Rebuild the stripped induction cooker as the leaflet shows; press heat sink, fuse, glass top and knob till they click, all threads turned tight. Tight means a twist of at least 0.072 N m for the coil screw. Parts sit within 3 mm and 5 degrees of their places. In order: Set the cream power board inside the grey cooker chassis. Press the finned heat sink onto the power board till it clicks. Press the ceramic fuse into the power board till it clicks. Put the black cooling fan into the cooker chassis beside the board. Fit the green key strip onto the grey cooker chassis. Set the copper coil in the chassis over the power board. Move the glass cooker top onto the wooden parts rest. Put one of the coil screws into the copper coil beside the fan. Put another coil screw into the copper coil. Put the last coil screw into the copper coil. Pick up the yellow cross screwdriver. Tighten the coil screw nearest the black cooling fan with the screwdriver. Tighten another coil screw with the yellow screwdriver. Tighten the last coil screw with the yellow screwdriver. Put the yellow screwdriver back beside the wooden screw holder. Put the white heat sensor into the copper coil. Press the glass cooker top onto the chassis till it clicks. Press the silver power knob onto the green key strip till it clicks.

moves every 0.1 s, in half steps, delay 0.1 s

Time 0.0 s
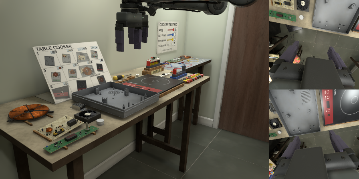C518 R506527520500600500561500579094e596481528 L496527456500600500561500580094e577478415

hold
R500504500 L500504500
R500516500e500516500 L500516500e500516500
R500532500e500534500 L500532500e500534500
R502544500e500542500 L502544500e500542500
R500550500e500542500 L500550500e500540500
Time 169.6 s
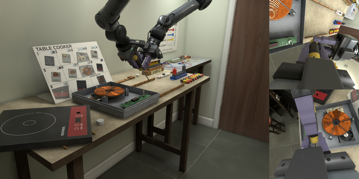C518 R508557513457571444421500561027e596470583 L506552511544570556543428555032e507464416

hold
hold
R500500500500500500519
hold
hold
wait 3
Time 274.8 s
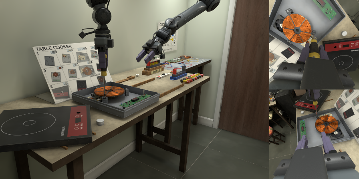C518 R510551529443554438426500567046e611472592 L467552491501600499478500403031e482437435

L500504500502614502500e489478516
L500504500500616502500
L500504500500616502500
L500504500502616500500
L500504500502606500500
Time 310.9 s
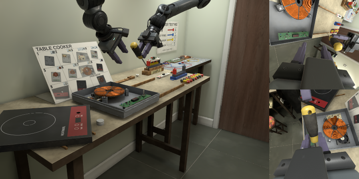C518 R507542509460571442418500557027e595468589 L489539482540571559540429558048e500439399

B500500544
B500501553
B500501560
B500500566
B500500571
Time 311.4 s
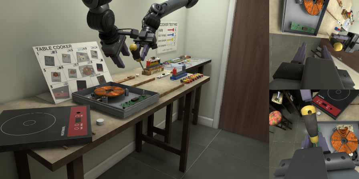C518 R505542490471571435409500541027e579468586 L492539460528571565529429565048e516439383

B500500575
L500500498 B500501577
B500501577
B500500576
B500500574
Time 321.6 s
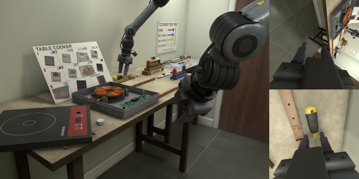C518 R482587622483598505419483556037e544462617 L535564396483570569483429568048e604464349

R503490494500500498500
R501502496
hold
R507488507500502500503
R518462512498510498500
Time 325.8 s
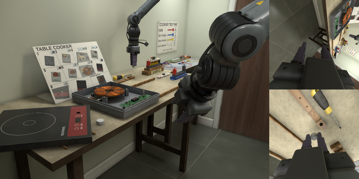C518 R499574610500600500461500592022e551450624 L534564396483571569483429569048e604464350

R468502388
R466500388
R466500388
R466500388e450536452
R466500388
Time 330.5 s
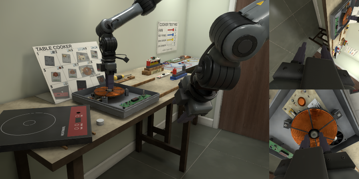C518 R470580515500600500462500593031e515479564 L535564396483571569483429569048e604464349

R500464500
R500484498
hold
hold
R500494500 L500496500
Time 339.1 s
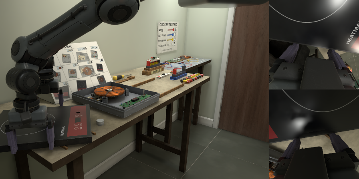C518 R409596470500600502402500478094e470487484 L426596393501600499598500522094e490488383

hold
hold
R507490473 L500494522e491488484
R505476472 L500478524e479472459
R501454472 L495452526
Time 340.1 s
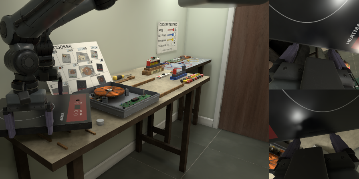C518 R409581470500600502403500478094e466476500 L426581393500600498597500522094e483475364

R537444474 L530442526506500501500
R548452474 L540448526
R554456473 L546452527
R552460473 L544458527
R531472475 L521470528
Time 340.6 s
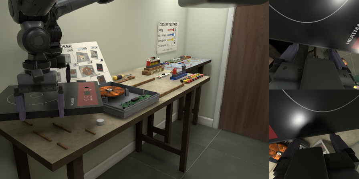C518 R422567470500600502403500478094e468469518 L439567392501600497597500522094e483465345

L501482529
R501492474
hold
hold
hold
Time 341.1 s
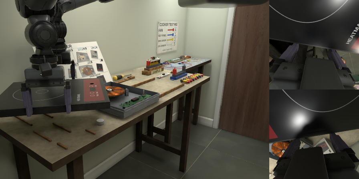C518 R424565470500600502403501478094e468468519 L441565392501600497597500522094e484465344

R501490474 L493488527
R501480474e500490498 L493478527e499484504
R501466474e500476498 L491464527e497468504
R499454475e498464498 L489450528e498462502
R499448475e500462500 L491444529e500460500
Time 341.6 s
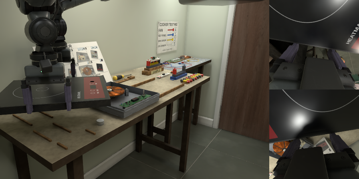C518 R424561470501600502403501478094e468463519 L441561392501600497598500522094e483459344

R499448473e500460498 L491444527e500456502
R501450474494502501500e498458498 L491446527e500456502
R501456474e498462498 L493452527e500462502
R501460474e498466498 L493456527e499466504
R501462474e501468496 L493458527e499466504
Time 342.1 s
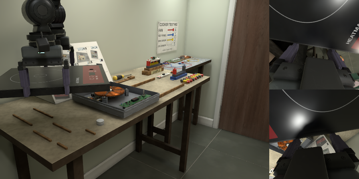C518 R424550470500600502403501478094e468454519 L441550392501600497597500522094e483450344

R499454473e500462498 L491452527e499460504
R499452473e498460498 L491450527e499460504
R499454473e500464498 L491452527e500462502
R501456474e500464498 L493454527e499462504
R501460474e500464498 L493456527e499462504
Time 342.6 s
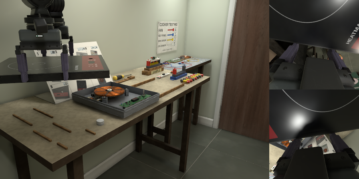C518 R424539470500600502403501478094e468444519 L441540392501600497597500522094e483440344

R500468476e499468496 L491464527e499468506
R501480474e499482496 L493476527e499482506
hold
hold
hold
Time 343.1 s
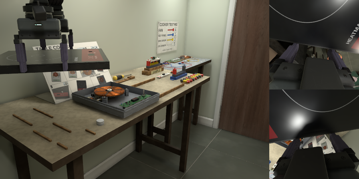C518 R424534470501600502403501478094e468437519 L442534392501600497597500522094e483433344

hold
hold
hold
B498497494
B496492483
L492490533 B495488475
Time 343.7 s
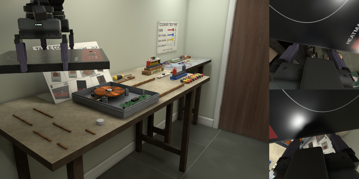C518 R426534474501600502402501480094e471437523 L441534396501600497598500520094e482433348

B495489478
hold
hold
B500501500
B500499498
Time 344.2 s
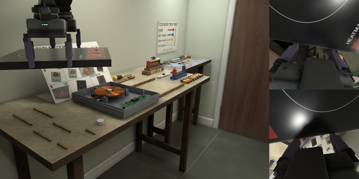C518 R428534482501600502401501484094e476437529 L441534404501600497599500516094e480433354

B500498496
B499498495
B498497494
B498497493
B499496492
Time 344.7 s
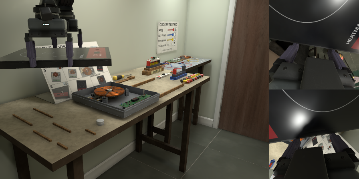C518 R430534487501600502401501486094e477437532 L441534408501600497599500514094e479433357

B499496491
B498496491
B497495490
B497494489
B498494488
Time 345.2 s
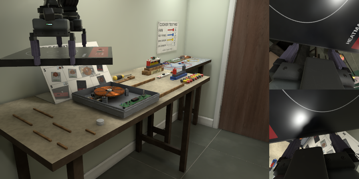C518 R433534495501600502401501490094e483437539 L441534416501600497599500510094e477433364

B498494487
B497494487
B496494486
B497493485
B497493485
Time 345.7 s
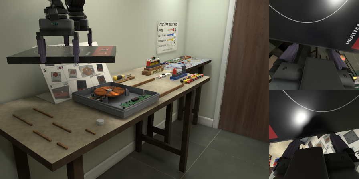C518 R437534504501600502400501494094e488437545 L441534425501600497600500505094e475433370

B497493485
B496493484
B495493483
B495493483
B495492483
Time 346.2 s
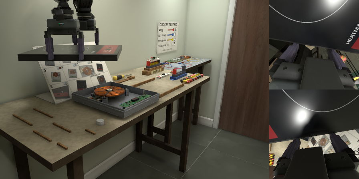C518 R445534518501600502400501501094e499437555 L443534439500600497600500499094e473433382

B495492483
B496492483
B496492483
B496492482
B495492482
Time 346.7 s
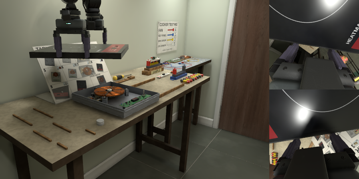C518 R452534529501600502400501507094e507437563 L445534450500600497600500492094e472433391

B495492483
B496492483
L501490529 B496493483
B496493483
B497492483
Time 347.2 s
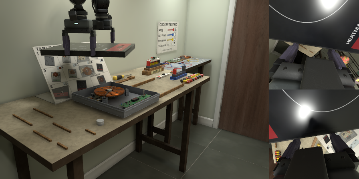C518 R461534542501600502401501515094e521437572 L449534464500600497599500485094e471433404

B497492484
B496492485
B496493485
B497493485
B497493486
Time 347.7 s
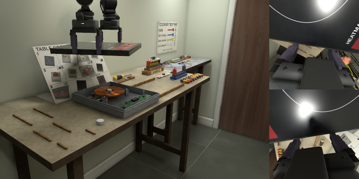C518 R470534553501600502402501521094e531437579 L453534475500600497598500479094e471433414

B497494486
B497494487
B498494488
B498495489
B498495489
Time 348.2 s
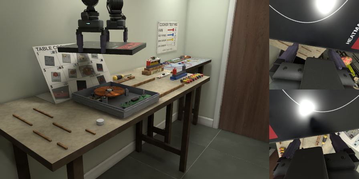C518 R476534560501600502403501525094e538437583 L456534484500600497597500475094e471433421

B498495490
B498496491
B498497492
B498497493
B499497494
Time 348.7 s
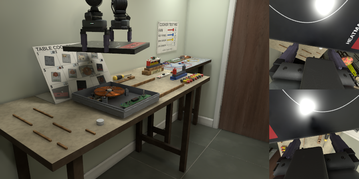C518 R482534566501600501404501529094e545437587 L459534490499600497596500471094e472433428

B499497495
B499498496
B499499497
hold
B500499499
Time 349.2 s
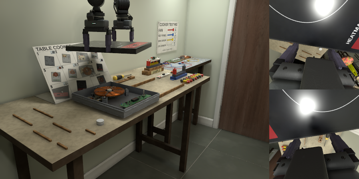C518 R485534568501600501405501530094e547437588 L460534493499600497595500470094e472433430

B499497494
B496491482
B493486469
B492484466
B494488476
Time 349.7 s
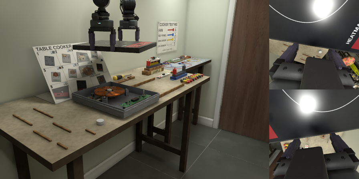C518 R495534578502600502407501536094e557437593 L466534505499600497593500463094e473433439

hold
hold
hold
hold
hold
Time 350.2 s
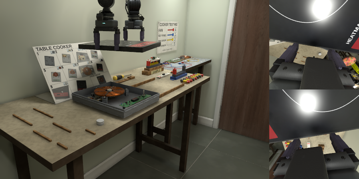C518 R500534582502600501408501539094e565437596 L469534509499600497592500461094e475433446

hold
hold
hold
R486516457495506505500 L502512509509504498500
R488540433495510505500 L494536489509508498500
R489550417495510505500 L492546476506510499500
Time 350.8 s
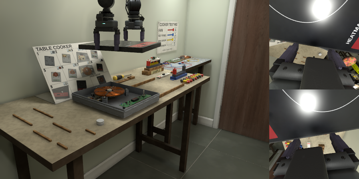C518 R500536581501600501408501540094e565439596 L468536508499600498592500460094e475434445

R488546422495510505500 L492544480506510499500
R488544424495510505500 L493544482507510497500
R488546422495510505500 L493546480507510497500
R486548420495510505500 L494546479507510497500
R486546422497512506500 L493544480507510497500
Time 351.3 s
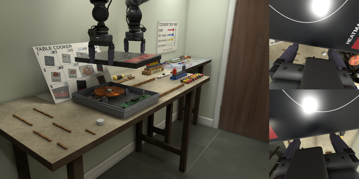C518 R501551565501600501412501548094e561449589 L463551495499600497588500452094e474441437

R486546422497512506500 L493544480507510497500e503520486
R486546424495512505500 L493546482507510497500e504518489
R484544424495512505500 L493548480507510497500
R486544422495512505500 L495548481504510499500
R485544426495512505500 L497546483504510499500
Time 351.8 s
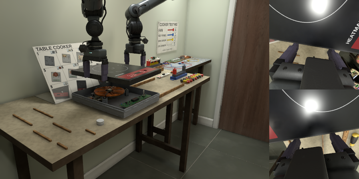C518 R502567547501600501417500556094e556461577 L457567482498600498583500444094e475448431

R486540434495510505500 L500542492507510497500
R484528452 L506530503
R482518468 L510520514
R482512478 L512516523
R483510481 L512514525
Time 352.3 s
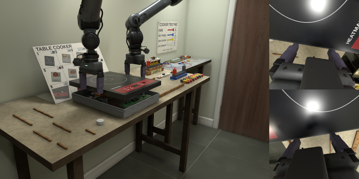C518 R502578539501600501420500560094e555467569 L455577476498600498580500440094e478454431

R484504479 L514508525
hold
hold
hold
R483500481497504506500 L513504527
